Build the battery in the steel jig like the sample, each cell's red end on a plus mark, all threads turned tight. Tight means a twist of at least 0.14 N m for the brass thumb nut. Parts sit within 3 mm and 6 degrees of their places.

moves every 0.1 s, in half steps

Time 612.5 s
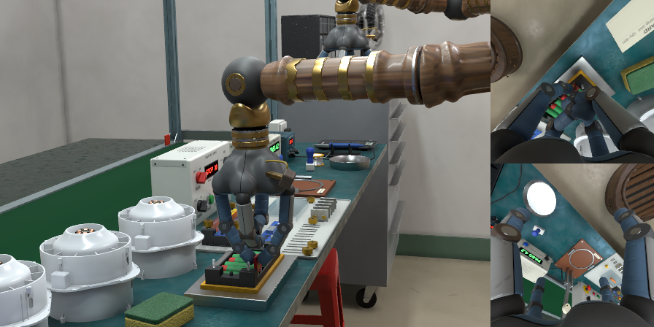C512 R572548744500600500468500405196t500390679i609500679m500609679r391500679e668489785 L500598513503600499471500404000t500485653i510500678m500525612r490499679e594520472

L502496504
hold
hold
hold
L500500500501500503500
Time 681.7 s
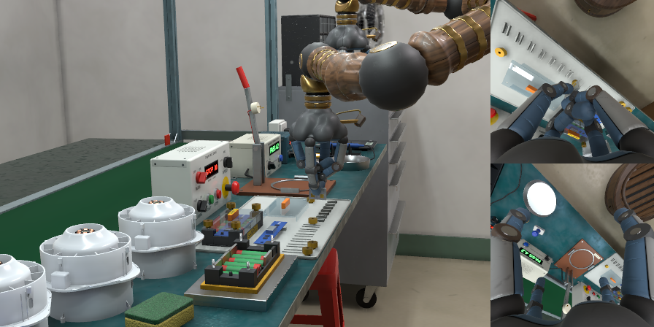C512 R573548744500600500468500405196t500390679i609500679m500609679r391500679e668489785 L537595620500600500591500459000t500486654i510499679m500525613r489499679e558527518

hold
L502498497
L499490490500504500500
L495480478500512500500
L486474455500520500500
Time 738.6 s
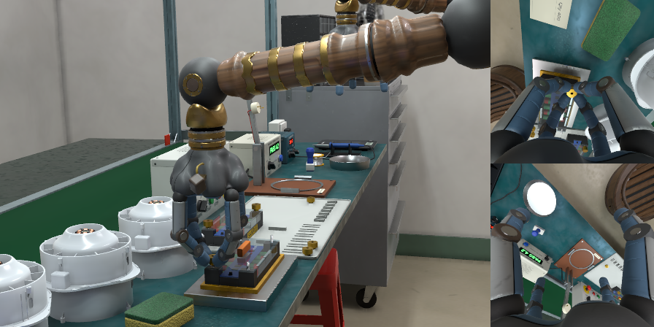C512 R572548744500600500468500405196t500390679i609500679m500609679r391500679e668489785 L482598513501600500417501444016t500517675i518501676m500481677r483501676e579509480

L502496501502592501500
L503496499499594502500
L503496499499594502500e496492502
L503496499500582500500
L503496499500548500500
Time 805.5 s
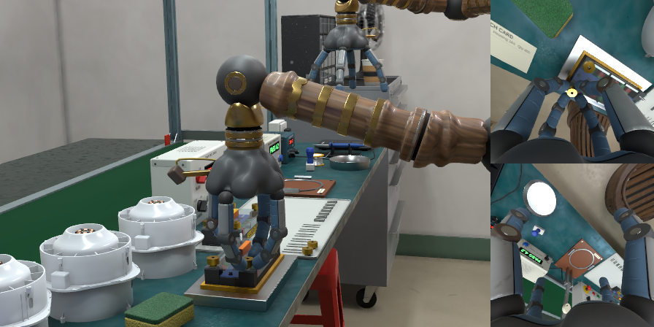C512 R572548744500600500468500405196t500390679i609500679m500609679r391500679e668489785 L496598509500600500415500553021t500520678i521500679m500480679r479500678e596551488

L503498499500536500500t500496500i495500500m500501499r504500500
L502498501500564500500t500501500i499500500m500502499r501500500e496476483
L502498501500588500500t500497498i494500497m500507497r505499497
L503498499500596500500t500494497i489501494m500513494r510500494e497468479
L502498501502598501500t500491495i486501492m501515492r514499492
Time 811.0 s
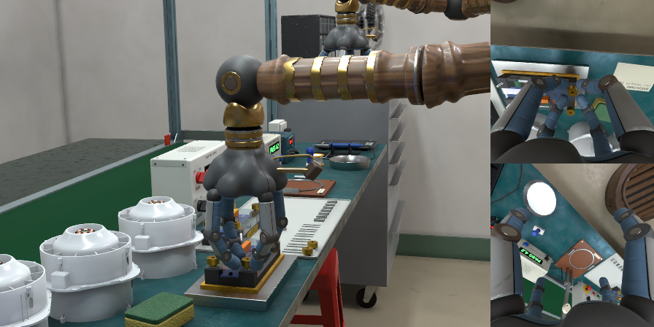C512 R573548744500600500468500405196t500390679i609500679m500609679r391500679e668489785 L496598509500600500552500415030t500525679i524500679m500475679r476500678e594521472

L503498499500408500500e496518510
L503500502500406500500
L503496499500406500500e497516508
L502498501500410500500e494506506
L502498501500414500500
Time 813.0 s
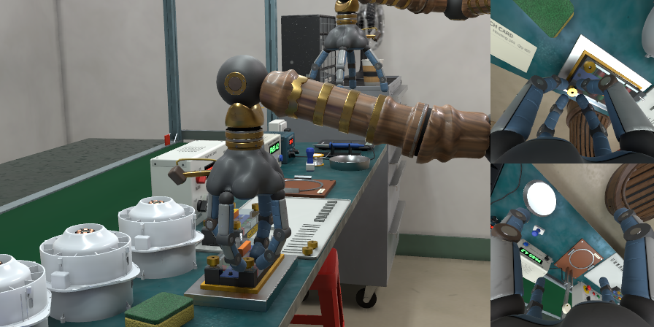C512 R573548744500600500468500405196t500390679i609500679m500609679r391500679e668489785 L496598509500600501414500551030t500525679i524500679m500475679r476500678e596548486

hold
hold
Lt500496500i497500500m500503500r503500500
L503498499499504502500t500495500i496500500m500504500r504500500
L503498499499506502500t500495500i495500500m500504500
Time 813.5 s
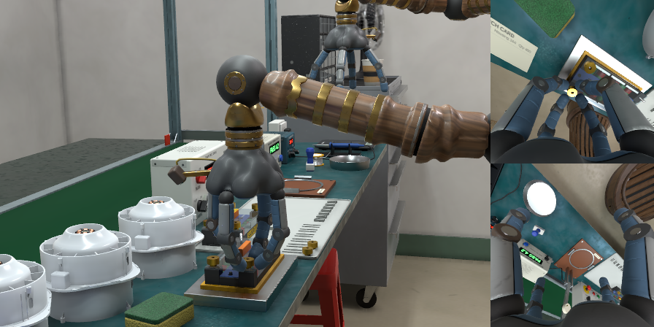C512 R573548744500600500468500405196t500390679i609500679m500609679r391500679e668489785 L496598508500600499415500552024t500521679i522500679m500477679r478500679e596548486

L502496501500508500500t500495500i495500500m500505500r504500500
L502496501500520500500t500495500i495500500m500505500r504500500e494486494
L502498501500536500500t500500499i495500500m500505500r504500500
L503498499500562500500t500501499i499500500m500501500r502500500
L503498499502584501500t500495497i495500497m500504497r505499497e496470481
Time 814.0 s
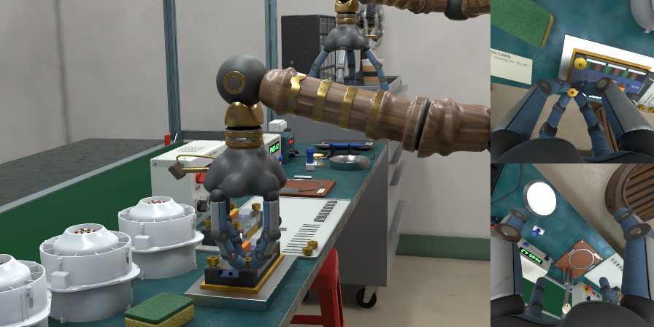C512 R573548744500600500468500405196t500390679i609500679m500609679r391500679e668489785 L496597508500600499435501576018t500519679i518500680m500481679r481501679e596545484

L502498501502594501500t500491497i490500494m500510495r509499495
L502498501500596500500t500489496i486500492m501513493r513499493e493466481
L503498499500598500500t500490495m501513493
L503496499501598498500i487501493r512500493e492468486
L503496499501596498500
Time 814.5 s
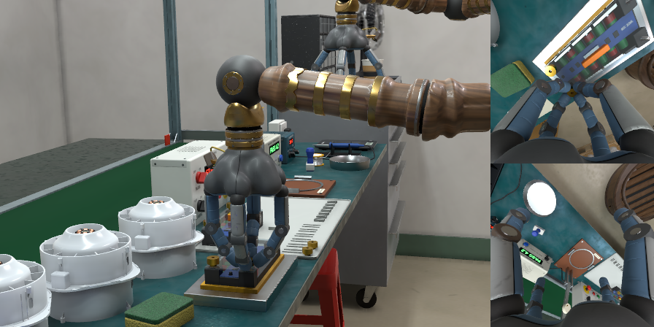C512 R573548744500600500468500405196t500390679i609500679m500609679r391500679e668489785 L496598509500600500531500595014t500516679i517499679m500482678r483500678e596536478

L501498498500596500500e493468489
L501496498502596501500
L503496499500596500500e492470490
L501496498500596500500
L500496500500596500500e491470492
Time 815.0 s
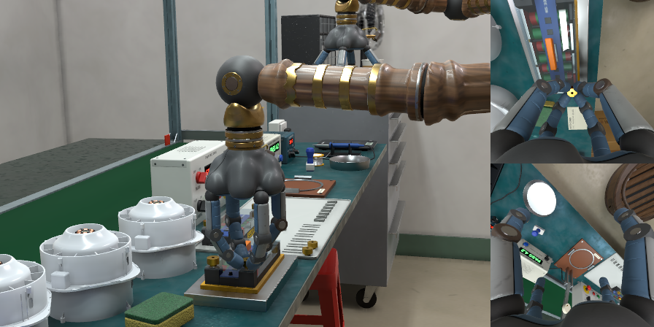C512 R573548744500600500468500405196t500390679i609500679m500609679r391500679e668489785 L496598509500600500595500531014t500517679i517499679m500483678r483500678e595528474

L500496500500596500500
L503496499500596500500
L503496499500594500500e493476496
L500496500500592500500
L500496500500592500500e489476498
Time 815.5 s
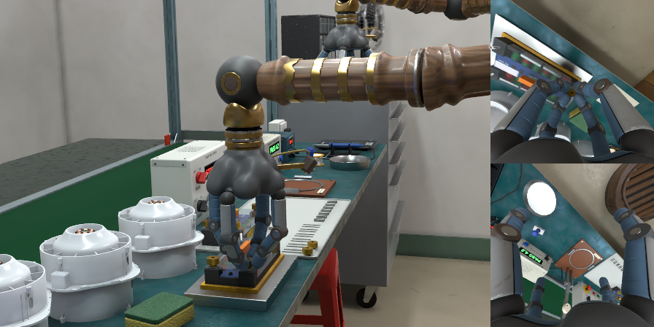C512 R573548744500600500468500405196t500390679i609500679m500609679r391500679e668489785 L496598508500600500583499444014t500516679i517499679m500483678r483500678e594521472

L502496501502592501500i488500493m500512493r510500494
L502496501502592501500e492478497
L502498501500592500500
L502496501499592502500
L502496501500594500500e490482501
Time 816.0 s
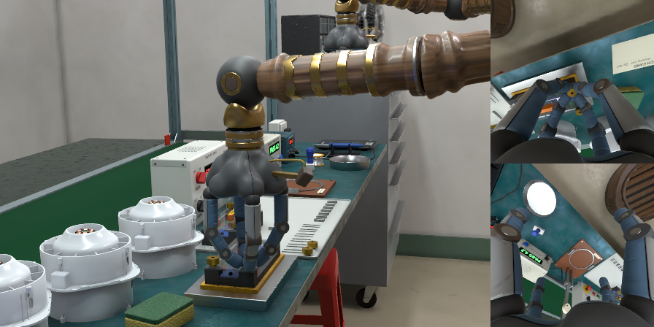C512 R572548744500600500468500405196t500390679i609500679m500609679r391500679e668489785 L496598508500600500507500400014t500516678i517499678m499482678r483500678e593516471

L502496501500594500500e488474500
L502496501500592500500e489466498
L502496501500592500500
L502496501502592501500t500490495e492484502
L502496501502592501500
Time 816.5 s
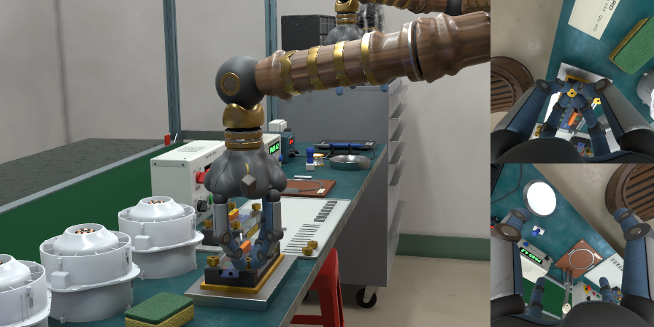C512 R572548744500600500468500405196t500390679i609500679m500609679r391500679e668489785 L496598508500600500433500426014t500516678i517499678m499482678r483500678e592509470

L502496501500592500500e491486504
L503496502500592500500
L503496502500592500500e493490503
L503496502500592500500e489472502
L502496501502574501500
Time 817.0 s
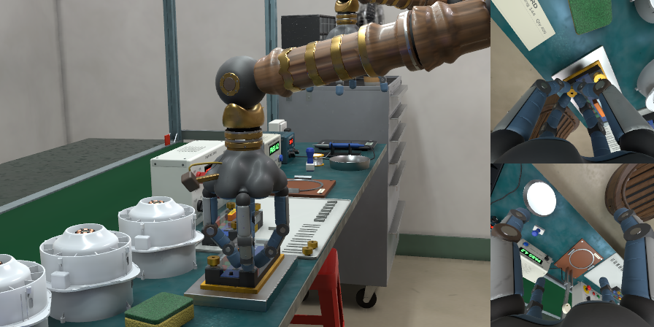C512 R572548744500600500468500405196t500390679i609500679m500609679r391500679e668489785 L496598509500600500400500507014t500516678i517499678m499482678r483500678e590504470

L503496499502538501500
hold
Li491501495m500511495r508499496
L502496501t500492496i493501497m501509496r506499498
L502496501500498500500t500496498i496501499m500505498r504500499
L502496501500494500500t500499500i499500500m500501500r501500500
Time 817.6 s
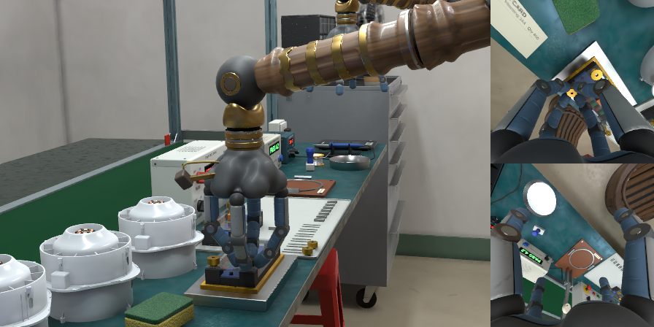C512 R573548744500600500468500405196t500390679i609500679m500609679r391500679e668489785 L496598509500600501403500523015t500516679i517499679m499481679r482500679e591503469

L502496501500476500500t500501500i500500499m500500499r500501499e492496505
L502496501500442500500t500502500i501500499m500499499r499501499
L502498501498416499500t500502499i502500499m500498499r498501499e504532505
L503498499498408499500t500503499i503500499m500498499r497500499
L503498499500408500500t500506500i506500500m500495500r494500500
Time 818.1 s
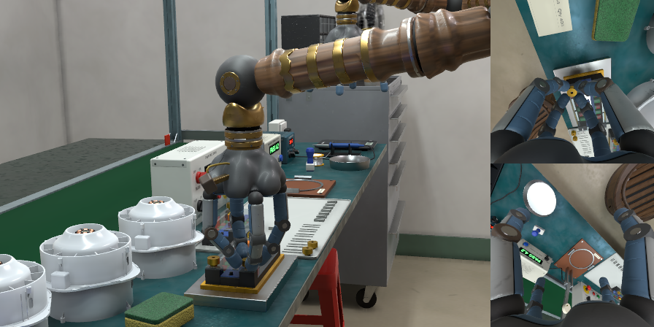C512 R573548744500600500468500405196t500390679i609500679m500609679r391500679e668489785 L496598509500600500404500474020t500519679i520499678m500479678r480500678e591508470

L503498502499408502500r495500500
L503498502499406502500i504501501m500497501r498500501
L502498501500406500500r500500501
L501498498500408500500r500500501e496516507
L502498501500408500500m500501500
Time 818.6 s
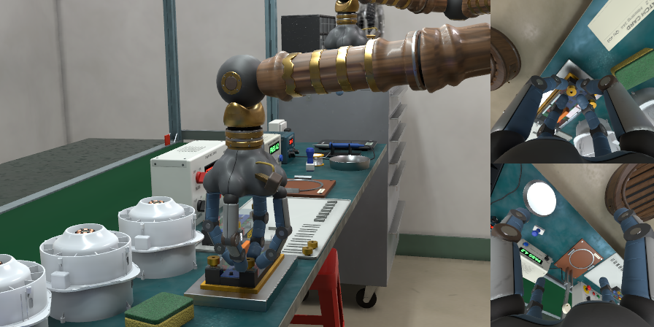C512 R573548744500600500468500405196t500390679i609500679m500609679r391500679e668489785 L496598509500600500470500405030t500524679i525500679m500475679r475500679e593513470

L504498500500408500500e496514507
L503498499500408500500
L502496501500408500500
L503498502500408500500e495518508
L502498501500408500500
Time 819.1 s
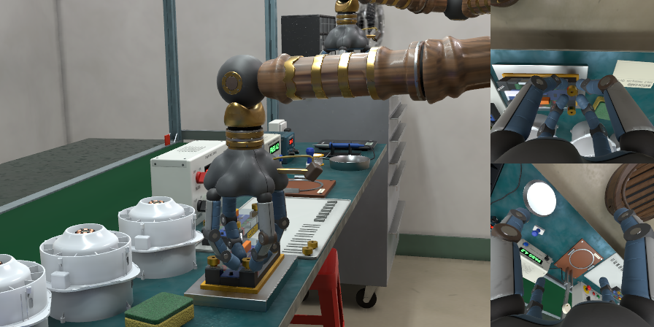C512 R573548744500600500468500405196t500390679i609500679m500609679r391500679e668489785 L496598508500600500556500417029t500524679i525500679m500475679r475500679e594518471

L502498501500408500500
L502498501500406500500e496520510
L502498501500408500500
L503498499500410500500
L502498501500414500500e496508507
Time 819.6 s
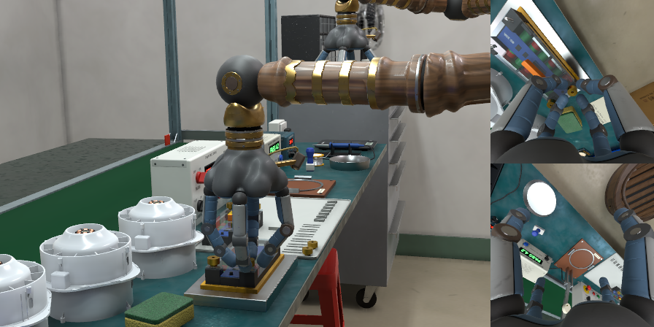C512 R573548744500600500468500405196t500390679i609500679m500609679r391500679e668489785 L496598508500600500600500492029t500524679i525500679m500475679r475500679e595525473

L502498501500414500500e495500504
L503498499500410500500
L504498500500408500500e497524512
L502498501500406500500
L502498501500404500500e499524513
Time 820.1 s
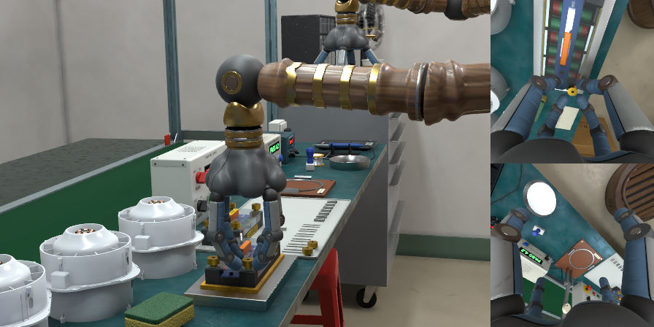C512 R573548744500600500468500405196t500390679i609500679m500609679r391500679e668489785 L496598509500600500570499572029t500524679i525500679m500475679r475500679e595529475

L502498501499404502500
L502498501499404502500e498528515
L502498501500402500500
L503498499500402500500e497528519
L502498501500404500500
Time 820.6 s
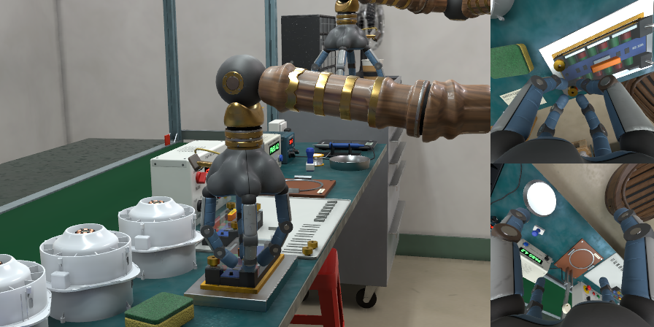C512 R572548744500600500468500405196t500390679i609500679m500609679r391500679e668489785 L496598508500600500482500598029t500524679i525500679m500475679r475500679e596537478

L502498501500404500500e496528521
L502498501498404499500
L502498501497404501500e495528523
L503500502499432502500
L503498499500474500500
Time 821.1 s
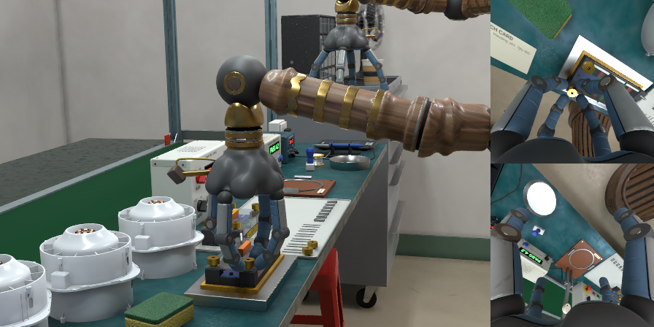C512 R572548744500600500468500405196t500390679i609500679m500609679r391500679e668489785 L496598509500600500416500555029t500524679i525500679m500475679r475500679e596545484

hold
hold
L503498502t500499500i499500500m500501500r501500500
L503498502499502502500t500495500i495500500m500505500r505500500
L504498500499506502500
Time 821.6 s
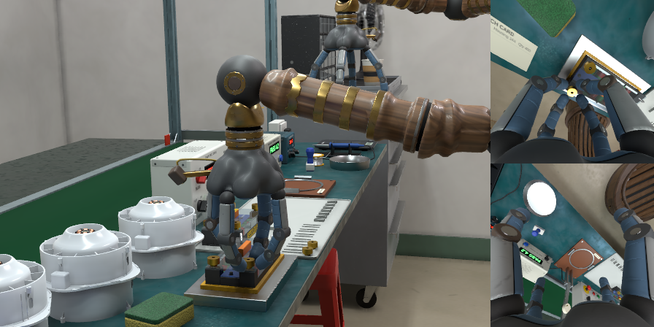C512 R573548744500600500468500405196t500390679i609500679m500609679r391500679e668489785 L496598509500600500414500550028t500524679i525500679m500476679r476500679e596546484

L503496499500510500500t500495500i495500500m500505500r505500500
L503496499500520500500t500495500i495500500m500506500r505500500
L502498501500534500500t500500499i495500500m500506500r505500500e494484491
L502498501500562500500t500501499i497500499m500501499r501500499
L503498499500586500500t500495498i495500497m500506496r505500497e494470484
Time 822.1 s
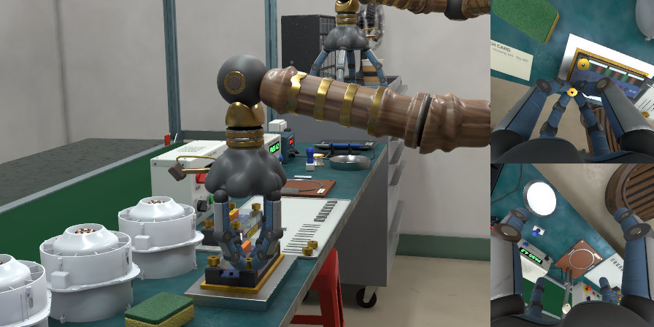C512 R573548744500600500468500405196t500390679i609500679m500609679r391500679e668489785 L497598509500600500434500575018t500519679i518500680m499482680r482500680e596543481

L503498499500594500500t500491497i490500494m501511494r510500494
L502498501500596500500t500489495i486501492m501514492r514499492e494466484
L502498501501598498500
L502496501503598499500e491468487
L502496501502598501500m500513493
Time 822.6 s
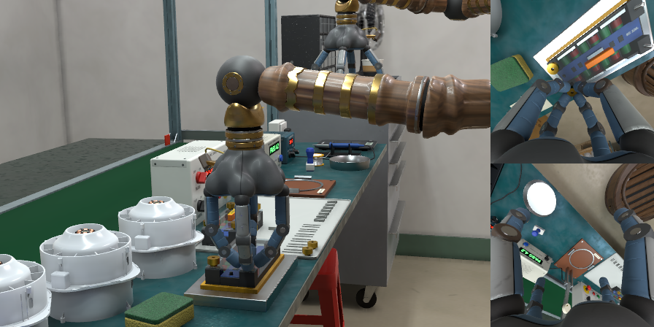C512 R573548744500600500468500405196t500390679i609500679m500609679r391500679e668489785 L497598509501600500512500599014t500517678i517499678m500483679r483500678e596534476

L503496499500596500500e492470490
L503496499500596500500
L503496499500596500500e493474493
L502496501500594500500
L502496501500592500500e490470494
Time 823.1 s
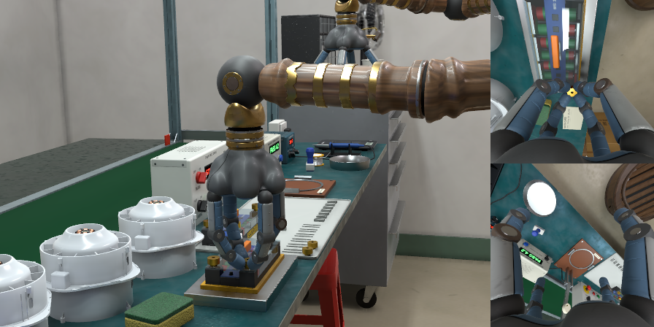C512 R572548744500600500468500405196t500390679i609500679m500609679r391500679e668489785 L497598509500600500591500541014t500517678i517499678m499483678r483500678e595526473

L502496501500592500500
L503496499500592500500
L502496501500592500500e492478497
L502496501500594500500i488501493r512500494
L502496501500594500500e489476498
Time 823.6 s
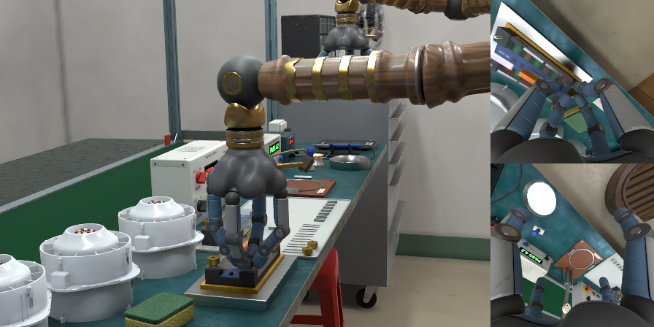C512 R572548744500600500468500405196t500390679i609500679m500609679r391500679e668489785 L496598509500600500589500454014t500517679i517499678m499483678r483500678e594520471

L503496499500592500500
L503496499500592500500
L503496499500594500500e490480501
L502496501500594500500
L502496501500592500500e486468500
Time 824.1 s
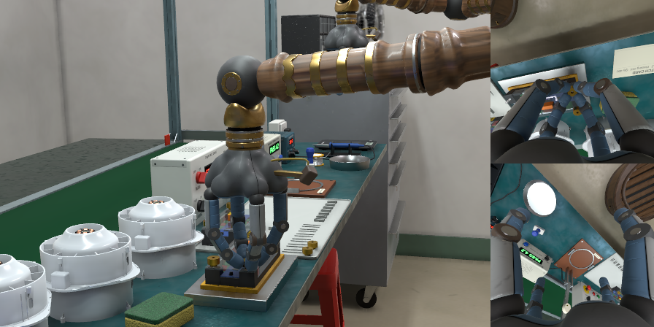C512 R572548744500600500468500405196t500390679i609500679m500609679r391500679e668489785 L496598509500600500518500402014t500517679i517499678m499483678r483500678e593514470

L502496501500592500500e487464499
L502496501500592500500
L504496500500592500500e492486502
L503496499500594500500
L502496501500594500500
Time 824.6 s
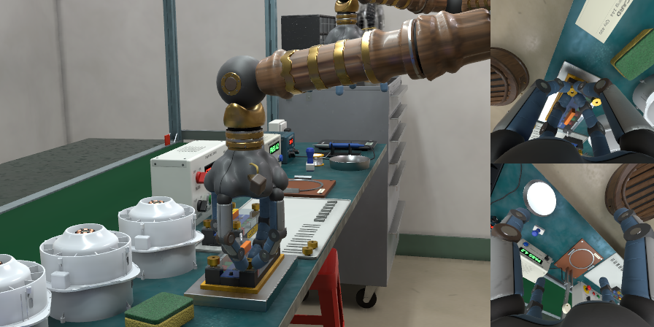C512 R572548744500600500468500405196t500390679i609500679m500609679r391500679e668489785 L496598508500600500434500425014t500517678i517499678m499483679r483500678e592508469

L502496501500592500500t500490494i489502494m501513493e493488503
L503496499500592500500
L502496501500594500500e493488503
L502496501500594500500e491482504
L502496501500580500500e488474504
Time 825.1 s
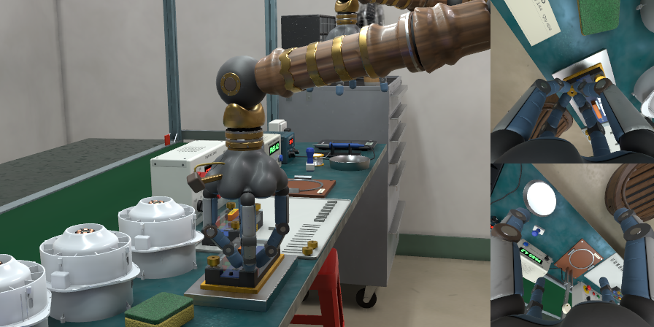C512 R572548744500600500468500405196t500390679i609500679m500609679r391500679e668489785 L496598509500600500400500506014t500517678i517499678m500483679r483500678e591504469

L503496499502544501500
hold
hold
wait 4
L503494499
hold
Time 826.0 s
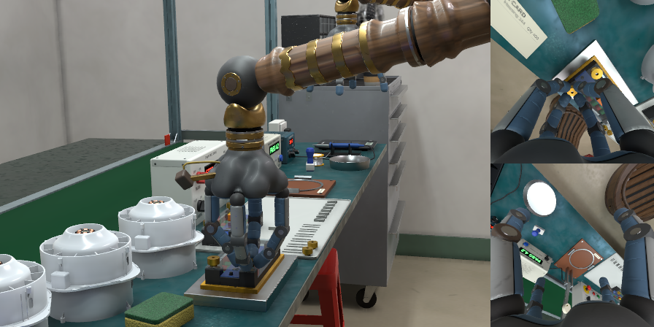C512 R572548744500600500468500405196t500390679i609500679m500609679r391500679e668489785 L497598508500600501403500524014t500517678i517499678m500483679r483500678e591502469

hold
L503496499497498501500t500493497i493500497m500508496r508499496
L503496499497488501500t500498499i498500499m500502499r502500499
L503494499500456500500t500501500i501500500m500499500r499500500e495502504
L503496499500424500500t500501500i501500500m500499500r499500500
L503498499500410500500t500502499i502500499m500498499r498500499
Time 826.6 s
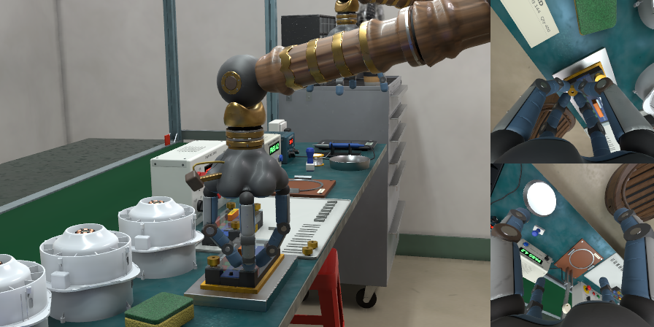C512 R573548744500600500468500405196t500390679i609500679m500609679r391500679e668489785 L497597508500600500400500492018t500519679i518499679m500482679r481499679e591503469

L502498501500408500500t500502499i503500499m500498499r498501499
L502498501500408500500t500505499i505500500m500494500r495501499
L502498501500408500500m500494500r495501500
L502498501500408500500t500503501i504501501m500496501r496500501
L503498502500408500500r499500501e494512506
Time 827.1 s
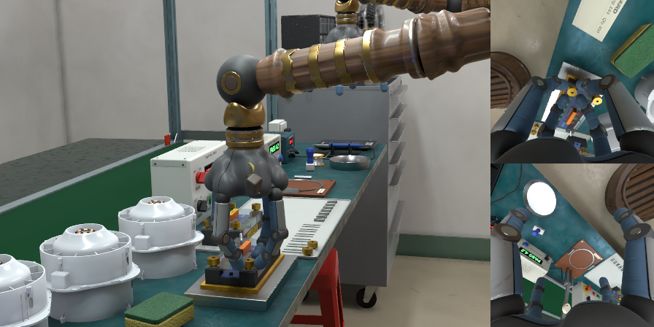C512 R572548744500600500468500405196t500390679i609500679m500609679r391500679e668489785 L497598508500600500444500417029t500524678i524499678m500476678r475500679e592508469

L502498501499408502500
L502498501499408502500
L502498501500408500500e496516507
L503498499501410498500
L503498499500410500500e497512505
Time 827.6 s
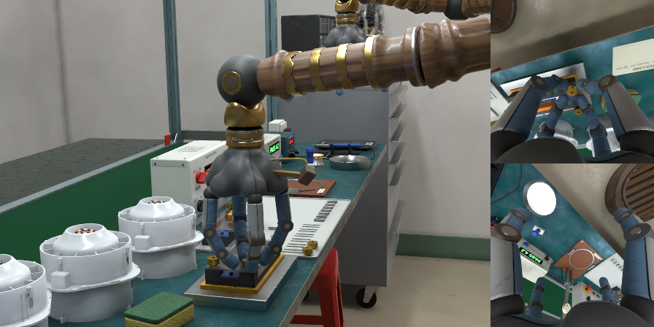C512 R573548744500600500468500405196t500390679i609500679m500609679r391500679e668489785 L496598508500600500521500402030t500525679i525500679m500475679r475500679e593512470

L502498501500408500500
L503496502500408500500e496516507
L503498502500408500500
L502498501500408500500e497518508
L502498501500408500500
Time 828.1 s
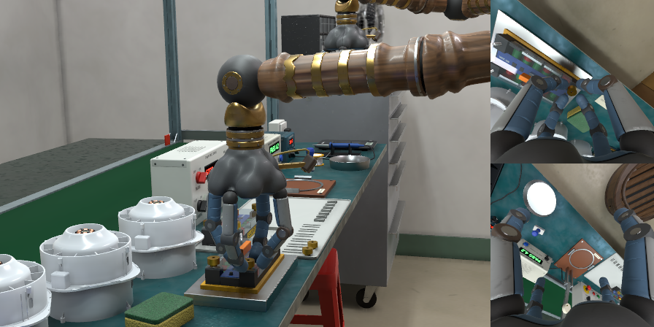C512 R573548744500600500468500405196t500390679i609500679m500609679r391500679e668489785 L497598508500600500590500456030t500525679i525500679m500475679r475500679e594516470

L502498501500408500500e497518508
L502498501500408500500
L503498499500408500500e497518508
L503498499500406500500
L502496501499406502500
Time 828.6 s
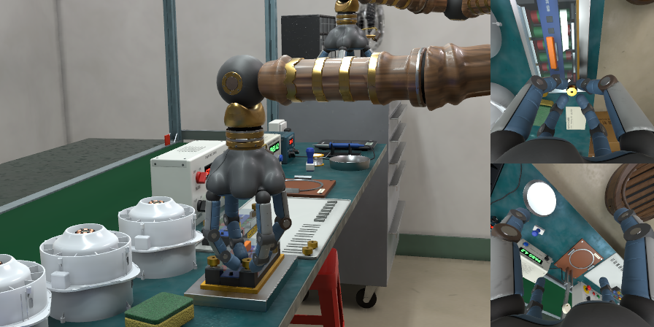C512 R572548744500600500468500405196t500390679i609500679m500609679r391500679e668489785 L496597508500600500586500551030t500525679i525500679m500475679r475500679e595522472

L503500502500404500500e498524511
L502498501500404500500
L502498501500404500500
L502498501500404500500e499524513
L503498499500404500500
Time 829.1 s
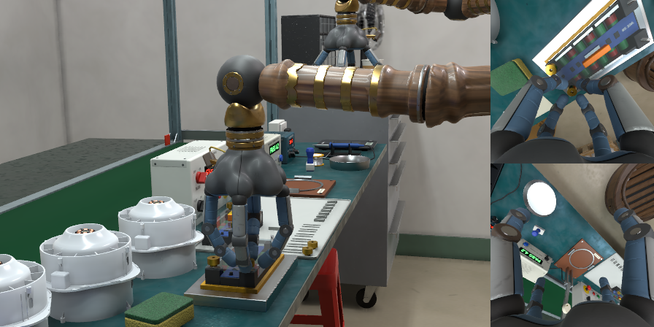C512 R572548744500600500468500405196t500390679i609500679m500609679r391500679e668489785 L497598508500600501510499600030t500525679i525500679m500475679r475500679e596530474

L503498499497404501500e499524513
L503500502498428499500
L502496501500468500500
hold
L503498499499500502500
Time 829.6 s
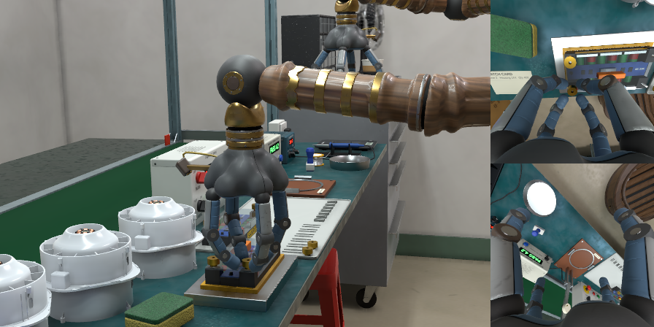C512 R572548744500600500468500405196t500390679i609500679m500609679r391500679e668489785 L497598508500600500459500591030t500525679i525500679m500475679r475500679e596534476

hold
L502498501500500500500
Lt500495500i495500500m500506500r506500500
L502498501500502500500
L503498499500504500500t500495500i495500500m500506500r506500500
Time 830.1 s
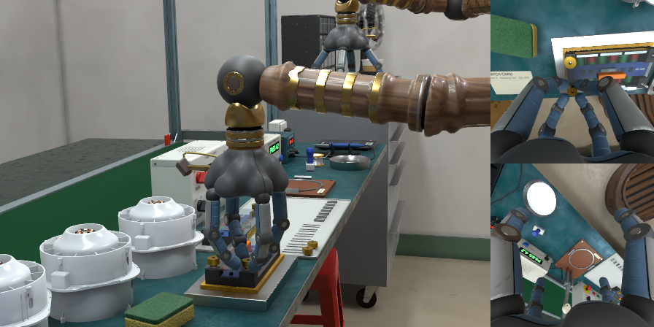C512 R572548744500600500468500405196t500390679i609500679m500609679r391500679e668489785 L497598508500600500459500591025t500522679i523500679m500477680r478500679e596534476

L503498499500506500500t500495500i495500500m500506500r506500500
L502498501500514500500t500499500i495500500m500506500r506500500
L502498501500526500500t500498499i499500499m500502499r503500499
L502500501500548500500t500495497i494500496m500507495r507500495e493482496
L502500501500574500500t500491495i489501493m501512492r512499492
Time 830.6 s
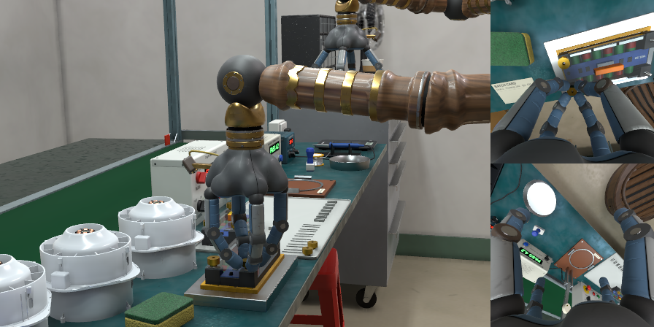C512 R573548744500600500468500405196t500390679i609500679m500609679r391500679e668489785 L497598508500600500475500597018t500519679i520500680m499482680r482501680e596532475

L501498498500588500500t500490494i485501492m501515491r514499491e494472491
L503496499500594500500t500491495i487502493m502514492
L502496501500594500500r513498493e493472493
L502496501502594501500m503513493
L502496501502594501500e492476495
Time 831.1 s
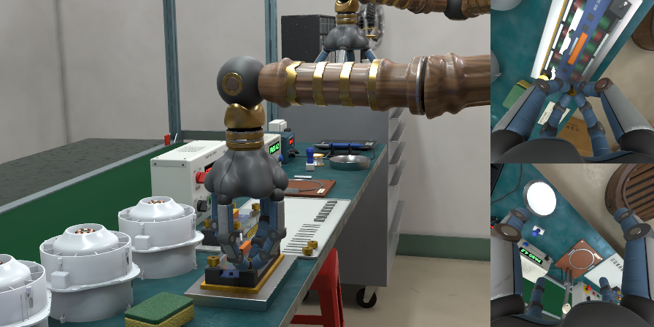C512 R572548744500600500468500405196t500390679i609500679m500609679r391500679e668489785 L496598508500600500565500576014t500517678i518499678m499483678r484501678e595525473

L503496502500594500500
L502496501500594500500e489476498
L502496501500594500500
L502496501500594500500e488478500
L504496500500596500500
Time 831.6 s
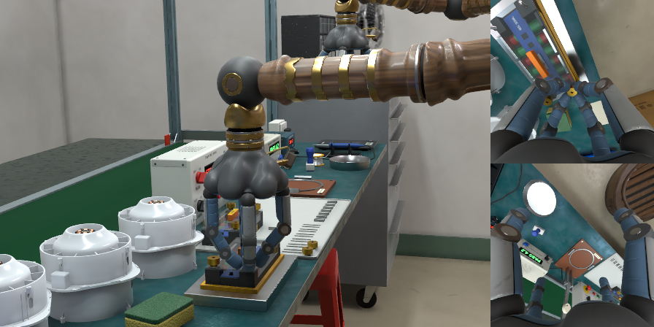C512 R572548744500600500468500405196t500390679i609500679m500609679r391500679e668489785 L496598508500600500600500504014t500517678i518499678m499483678r484501678e594518471

L504496500500596500500i487503493m504514493r513497493e491480499
L503496499500594500500
L504496500500594500500e490480501
L504496500500594500500
L503496499500594500500
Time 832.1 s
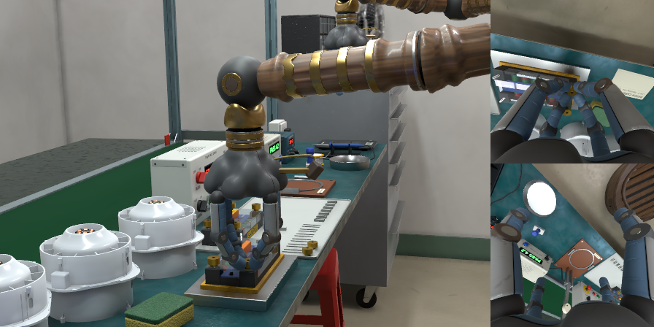C512 R572548744500600500468500405196t500390679i609500679m500609679r391500679e668489785 L496598508500600500556500417015t500517678i518500678m500483679r484500679e593513470

L503496499500590500500e489484502
L504496500500556500500
L504496500498520499500
hold
hold
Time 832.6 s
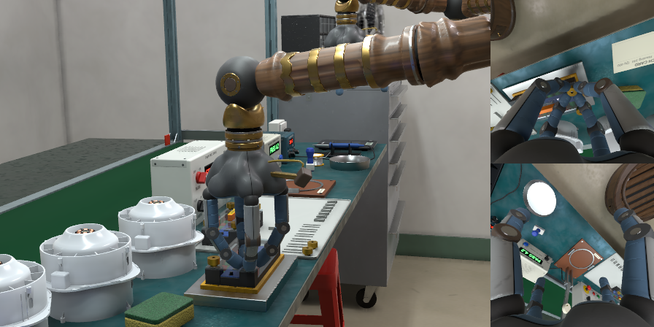C512 R572548744500600500468500405196t500390679i609500679m500609679r391500679e668489785 L496598509500600500514500401014t500517678i518500678m500483679r484500679e592511470

L504496498499538502500
L504496498500574500500e494488501
L504496498500556500500
L504496498500520500500
hold
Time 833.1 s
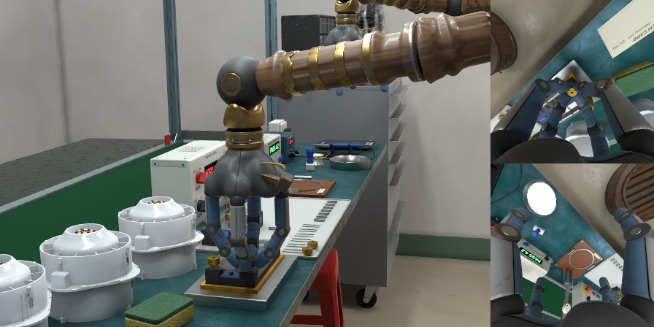C512 R572548744500600500468500405196t500390679i609500679m500609679r391500679e668489785 L496598509500600500477500403014t500517678i518500678m500483679r484500679e592509470

hold
L503496499500540500500
L503496499499576502500t500492496i487504493m504515491r513497493e494488501
L504496498499556502500
hold
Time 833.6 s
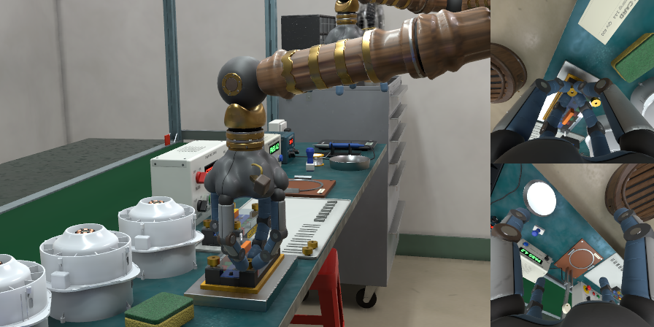C512 R573548744500600500468500405196t500390679i609500679m500609679r391500679e668489785 L497598509500600500443500418014t500517678i517499678m499484679r483501679e592507469

hold
L503494499500500500500m505514492r513495493
hold
L503496499500504500500
L503496499500536500500
L503496499500570500500i488505493r513494493
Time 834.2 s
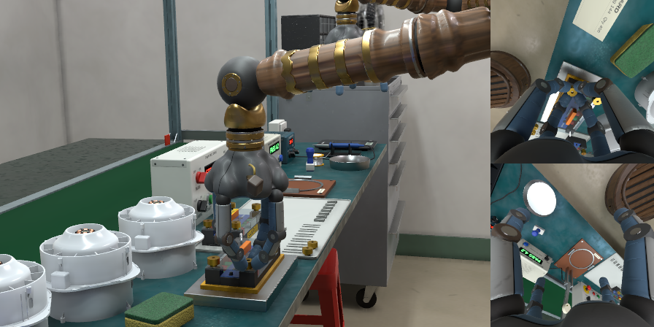C512 R572548744500600500468500405196t500390679i609500679m500609679r391500679e668489785 L497598509500600500433500426014t500517678i517499678m499484679r483501679e592507469

L503496499500558500500
L503496499500524500500
hold
hold
L503496499499542502500i488506494m507514492r513493493e491488504
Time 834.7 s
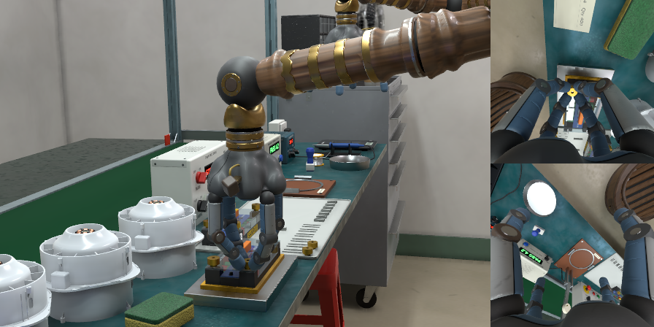C512 R572548744500600500468500405196t500390679i609500679m500609679r391500679e668489785 L497598508500600501416500446014t500517678i517499678m499484679r483501679e592507469

L503496499499578502500
L503496499498558499500
L503496499498522499500
hold
Li488508493r514492492
